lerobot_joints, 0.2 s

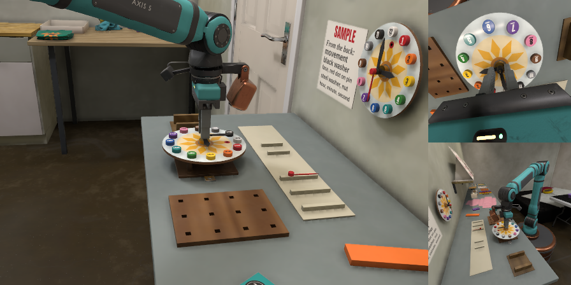R joints -27 -5 113 0 71 35, 531 246 82, 1 1 -100, 13 99 1, 21. Base. Camera 288 -531 414, 30 86 -41, 95 -31 5
{"j1.pos": -27.5, "j2.pos": -5.5, "j3.pos": 113.4, "j4.pos": 0.3, "j5.pos": 71.0, "j6.pos": 34.9, "grip.pos": 19, "forward.pos": 0.0, "left.pos": 0.0, "turn_left.pos": 0.0}

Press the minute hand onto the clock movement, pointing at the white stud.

{"j1.pos": -27.5, "j2.pos": -5.3, "j3.pos": 113.2, "j4.pos": 0.2, "j5.pos": 71.1, "j6.pos": 35.0, "grip.pos": 25, "forward.pos": -0.1, "left.pos": 0.0, "turn_left.pos": 0.0}
